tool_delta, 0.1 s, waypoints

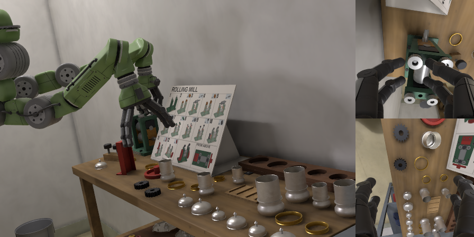R -131 246 1329, 20 98 -5, 84 -14 52, 126, tips 18 -74 147, 18 74 147, -18 74 147, -18 -74 147. L -163 253 1879, -6 99 9, -80 0 -60, 33, tips 19 24 146, 18 -25 146, -18 -24 146, -18 24 147. Base. Camera 430, -3 16 99, 98 17 0

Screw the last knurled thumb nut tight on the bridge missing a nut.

R500500500500500500500i500500500m500500500r500500500 L500504499497500473499t500501500i500500500m500500500r500500500 B500500500
